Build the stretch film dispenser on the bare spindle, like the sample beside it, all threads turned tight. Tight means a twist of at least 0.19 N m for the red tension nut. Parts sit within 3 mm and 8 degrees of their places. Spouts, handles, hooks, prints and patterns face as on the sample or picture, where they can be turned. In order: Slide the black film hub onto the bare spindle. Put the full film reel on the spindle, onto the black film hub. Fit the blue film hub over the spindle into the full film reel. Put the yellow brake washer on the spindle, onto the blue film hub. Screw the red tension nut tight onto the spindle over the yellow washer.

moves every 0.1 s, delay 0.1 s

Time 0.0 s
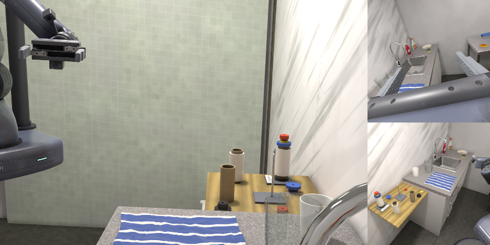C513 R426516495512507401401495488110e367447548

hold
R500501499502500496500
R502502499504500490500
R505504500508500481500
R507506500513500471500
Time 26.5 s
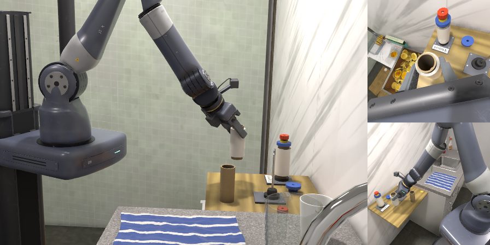C513 R545576575559571538555500416044e469463556

R517462472
R521469466500501500500
R525478461500502500500
R527485459
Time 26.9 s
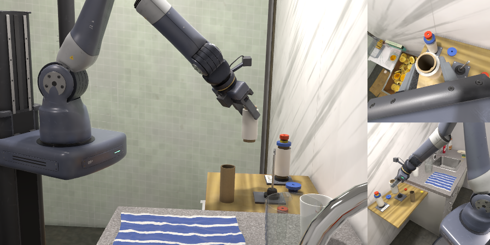C513 R552560563560571537554500416044e460458552

R527492461500502500500
R525495464
R518497473500501499500
R511497483
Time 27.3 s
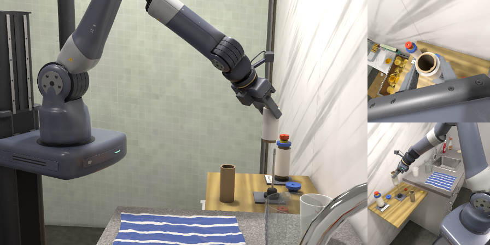C513 R564557546560571536552500414044e465462545

R504498493
hold
R499499500
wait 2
R499504500
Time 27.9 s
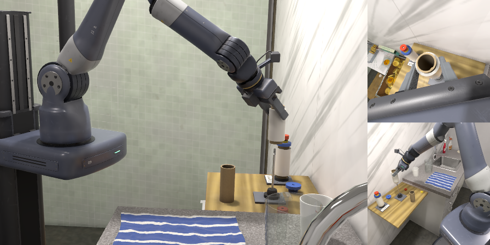C513 R566557544561571536551499414044e467464543

R499510500
R498521500
R498532500
R499539500501501500500
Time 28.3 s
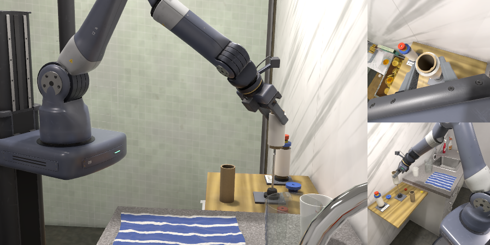C513 R566562544561571536552499414044e470466542

R499540499
R498540500500500500500
R498539500
R498531500
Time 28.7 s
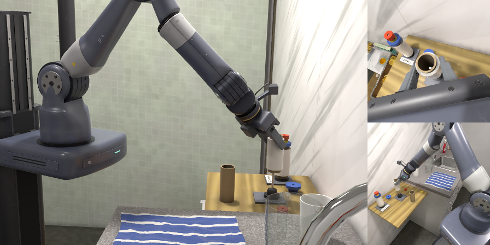C513 R566580544561571536551500414044e479474539

R499521499
R499513499
R498509500
R498505500
